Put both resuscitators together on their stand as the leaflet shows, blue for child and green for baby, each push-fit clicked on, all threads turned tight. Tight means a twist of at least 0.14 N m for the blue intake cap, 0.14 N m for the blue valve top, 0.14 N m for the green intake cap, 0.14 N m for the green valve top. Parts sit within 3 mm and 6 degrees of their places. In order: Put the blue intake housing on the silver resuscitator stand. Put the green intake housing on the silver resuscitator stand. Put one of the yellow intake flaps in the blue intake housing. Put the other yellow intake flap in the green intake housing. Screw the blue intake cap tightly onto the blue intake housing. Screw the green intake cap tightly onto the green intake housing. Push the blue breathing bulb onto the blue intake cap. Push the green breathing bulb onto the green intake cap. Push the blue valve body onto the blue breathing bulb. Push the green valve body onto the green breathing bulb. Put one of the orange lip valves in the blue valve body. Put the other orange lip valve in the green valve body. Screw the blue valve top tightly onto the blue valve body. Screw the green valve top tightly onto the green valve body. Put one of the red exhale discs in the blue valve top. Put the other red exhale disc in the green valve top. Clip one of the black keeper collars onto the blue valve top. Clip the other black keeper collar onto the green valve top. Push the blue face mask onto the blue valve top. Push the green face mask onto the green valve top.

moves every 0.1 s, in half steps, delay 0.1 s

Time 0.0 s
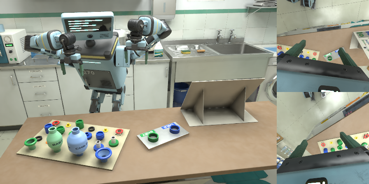C526 R398613546500600499597500477110e330572579 L496595548500600499598500478110e540557609

hold
R500496500e500506496 L500496500
R501484502e502510490 L501484502e504492498
R501468502498500501500e504504489 L501470502e506480499
R501454502e504492491 L501456502498500501500e504468500
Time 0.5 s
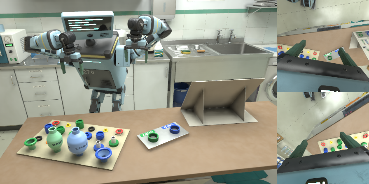C526 R398609546500600499597500477110e330573577 L496592548500600499598500478110e540555609

R500444500e508484494 L499446503e501458502
R500448500e508478498 L499448503e499456503
R500458500e505474502 L500458500e501458502
R501460502498500501500e504472504 L500460500e502456504
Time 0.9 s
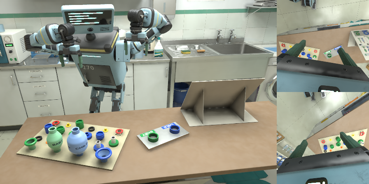C526 R398598546500600499597500477110e332568577 L496581549499600498598500478110e540545609

R501458502e505470506 L501460502498500501500e501454506
R501458502e506468508 L501458502e502452508
R501456502e507468510 L501456502e499450507
R500458500e508468512 L500458500e498450505
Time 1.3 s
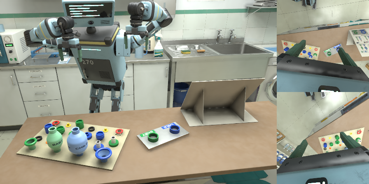C526 R398588547499600498597500477110e334561578 L496571549499600497598500478110e540535611

R500462500e506470512 L500462500e498450505
R500462500e510472515 L500460500e496448506
R500464500e513476516 L499462498e496448504
R498476496502500499500e513484518 L498474496502500499500e494450501
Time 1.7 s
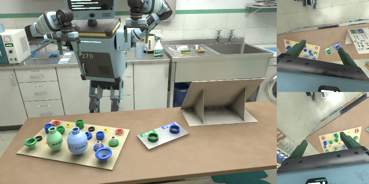C526 R398579547499600498597500477110e336555581 L496562549499600497598500478110e540524612

R499492494e513498513 L499490494e494462496
R499506494502500499500e509514504 L498504492504500498500e496484493
hold
hold
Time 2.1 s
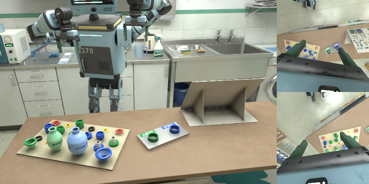C526 R398580546500600500597500477110e338557583 L496562548500600500598500478110e538519610

R501492502
R502494504500500500500
hold
B502503502
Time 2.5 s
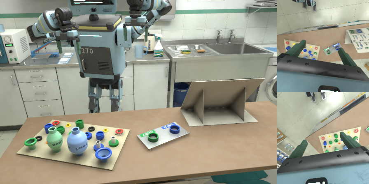C526 R398579546500600500597500477110e338556583 L496562548500600500598500478110e538519611

B505506506
B508510510
B511514514
B514519517
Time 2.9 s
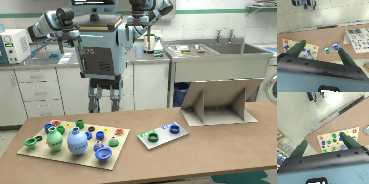C526 R404579542500600500598500479110e343556576 L502562546500600499598500481110e543519610

B517522520
B519525523
B521528526
B524531529
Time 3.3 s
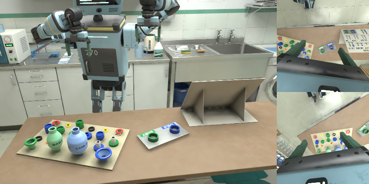C526 R420579531500600500599500486110e357556561 L517561542500600499599500488110e554519608

R502500499 B525533531
B526535532
B527537534
B529538535
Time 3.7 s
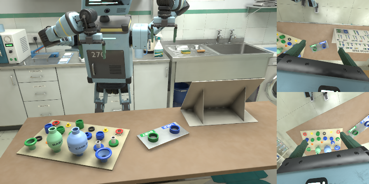C526 R444579517500600500600500496110e379556542 L540562538500600499600500497110e570519608

B530539537
B530540537
B529540537
B529539536
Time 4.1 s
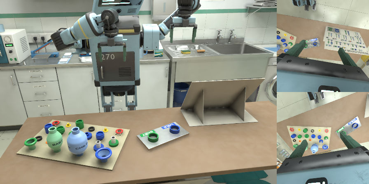C526 R470579506500600500600500505110e399556526 L563562536500600500600500507110e584519608

B529539536
B528538534
B526535532
B525533531
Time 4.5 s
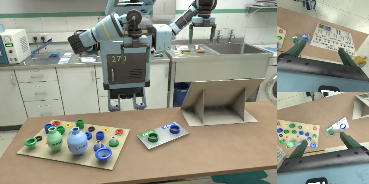C526 R502579496500600500599500517110e433556506 L591562536500600500598500519110e606519611

B523531530
B521529527
B520526524
B517522520
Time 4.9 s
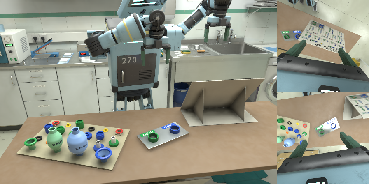C526 R525579491500600500597500525110e455556496 L611562539500600499596500527110e619519615

B514518517
B512515514
B509511511
B506507507
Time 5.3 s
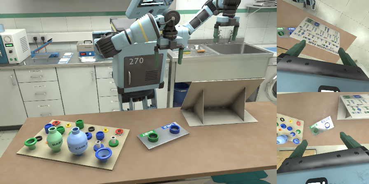C526 R538579489500600500596500530110e467556491 L621562541500600499595500531110e626519617

hold
hold
hold
hold
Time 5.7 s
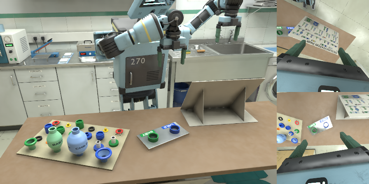C526 R539579489500600500595500530110e469556490 L621561541500600499595500531110e626519617

hold
hold
hold
hold
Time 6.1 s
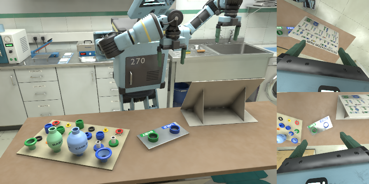C526 R539579489500600500595500530110e469556490 L622562541500600500595500531110e626519617

R483488497e483484497
R464480491e460468496
R433486482e425462493
R408496477e394458493
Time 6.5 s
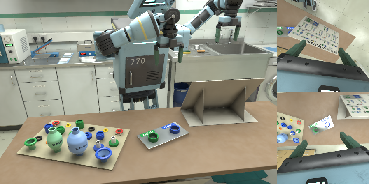C526 R531577488500600499595500530110e460551489 L622561542500600499595500531110e626519617

R387504472e373454501
R377508470e366464510
R376504473e371470520
R376508473e381494522
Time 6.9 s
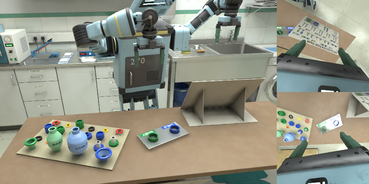C526 R506578482501600500595500530110e432543491 L622561541500600499595500531110e626519617

R377506470e390514522
R377504470e396524525
R375508469e401530530
R376506471e406530536
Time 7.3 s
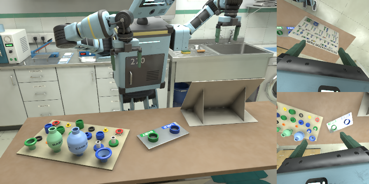C526 R479579476501600500595499530110e408547497 L622562541500600500595500531110e626519617

R377508470e413528542
R378510472
R377510470
R377512470
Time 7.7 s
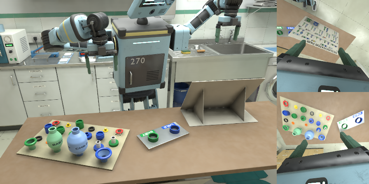C526 R452582470501600500595499530110e391555507 L622561542500600499595500531110e626519617

R377512470
R384514474
R396514476
R416514480
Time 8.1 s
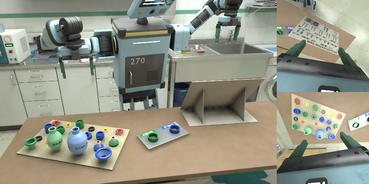C526 R427584464501600500595499530110e380561516 L622561541500600499595500531110e626519617

R439518486
R461520490
R481514494
R495508498
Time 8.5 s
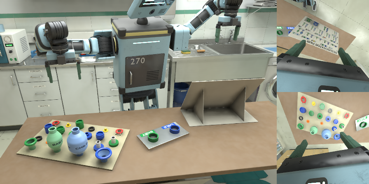C526 R417588462501600500595499530110e377564520 L622561541500600499595500531110e626519617

R500506500
hold
hold
hold
R491516505
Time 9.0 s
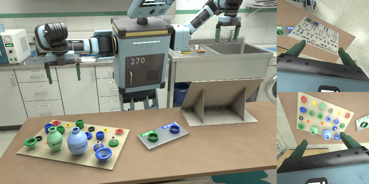C526 R417589462500600500595500530110e377564520 L622561541500600499595500531110e626519617

R478534509
R463558516500498500500
R451576523500496500460
R437590530500496500460
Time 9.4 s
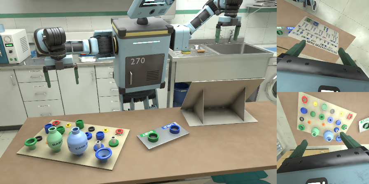C526 R412598465500600500595500531110e371569528 L622562541500600499595500531110e626519617

R427592533500496500460
R423590534500496500465
R423588534500496500500e473526570
R423592534500496500500e478526567
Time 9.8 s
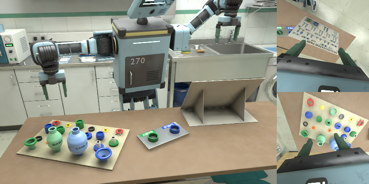C526 R396618472500600500594500534060e364574543 L622561541500600499595500531110e626519617

R426596535500496500500e483524560
R430592531498496501500
R438596529500496500500
R451594523
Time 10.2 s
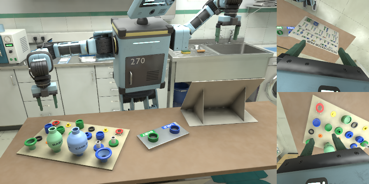C526 R381639479500600500593500537059e362578554 L622561542500600499595500531110e626519617

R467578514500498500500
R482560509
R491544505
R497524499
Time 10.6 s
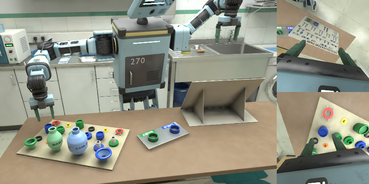C526 R375654482500600500592499538059e362578554 L622561541500600499595500531110e626519617

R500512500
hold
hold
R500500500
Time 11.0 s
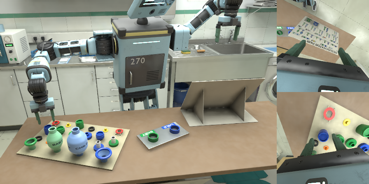C526 R374657482500600500592500538059e362578554 L622561541500600499595500531110e626519617

hold
hold
R502498486500476500500
R503496471500454500500
R505498466500448500500
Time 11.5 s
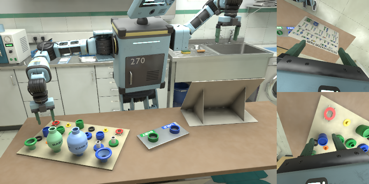C526 R374657481500600500590500544059e362577553 L622561542500600499595500531110e626519617

R505500470500452500500
R503500480500466500500
R502500490500482500500
R501502497500492500500
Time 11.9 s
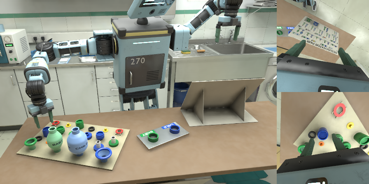C526 R375657475500600500569500572059e364577546 L622562541500600500595500531110e626519617

hold
hold
hold
R500520500
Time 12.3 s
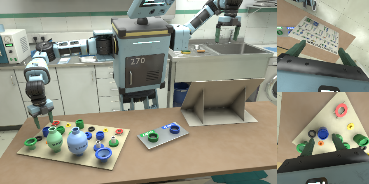C526 R375657475500600500567500574059e364577546 L622561541500600499595500531110e626519617

R500540500498502501500
R500544500
R500536500
R501524502
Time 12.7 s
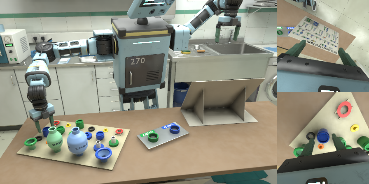C526 R375665475500600500568500573059e364577543 L622561541500600500595500531110e626519617

R501510502
R500502500
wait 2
R500500500500500500460
R500500500500500500460
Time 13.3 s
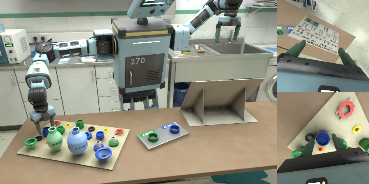C526 R375666475500600500568500573059e365577543 L622561541500600499595500531110e626519617

R500500500500500500460
R500500500500500500460
R500500500500500500490
R500500500500500500490
R500500500500500500490
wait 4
R502478499
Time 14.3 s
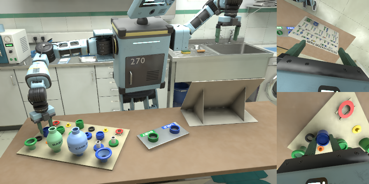C526 R375666475500600500568500573042e365577543 L622561541500600499595500531110e626519617

R507454501e492504520
R532438502e492504520
R560436503e496502511
R586444501e502498495
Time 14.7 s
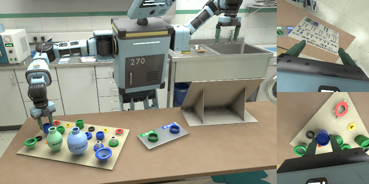C526 R378659475500600500568500573042e364577546 L622562541500600500595500531110e626520617

R604468506
R615484505
R618492503
R617498506
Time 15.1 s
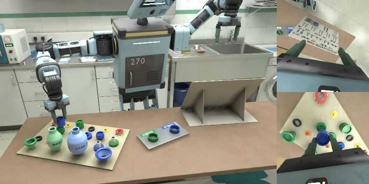C526 R400650476499600499568501573042e365577542 L622562541500600500595500531110e626519617

R617502506
R617504506e535490428
R619506505e545488421
R619504505e553490419
